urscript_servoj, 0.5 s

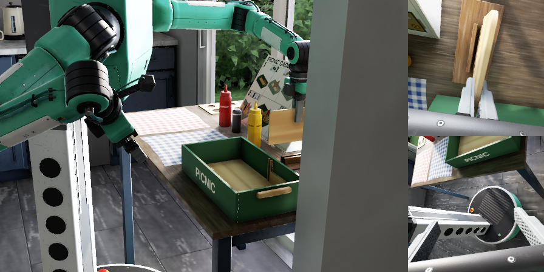R joints -47 44 71 125 124 -109 -25, 218 -466 292, 10 74 -66, 62 -56 -55, 110. L joints 87 32 -99 93 87 -80 90, 611 133 162, -1 1 -100, 47 -88 -1, 5. Torso joints 704. Base. Camera 477 -1405 630, -10 94 -33, 99 11 1
servoj([-0.8250, 0.7612, 1.2391, 2.1818, 2.1625, -1.9109, -0.4324]) # right
rq_move(0) # right
servoj([1.5188, 0.5518, -1.7339, 1.6197, 1.5172, -1.3908, 1.5653]) # left
rq_move(243) # left
set_torso([0.704])
set_base([0.000, 0.000, 0.0000])

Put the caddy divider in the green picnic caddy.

servoj([-0.8252, 0.7678, 1.2478, 2.1824, 2.1721, -1.9119, -0.4227]) # right
servoj([1.6067, 0.4799, -1.6987, 1.8393, 1.5796, -1.4627, 1.8486]) # left
rq_move(255) # left
set_torso([0.699])
set_base([0.000, 0.000, 0.0006])
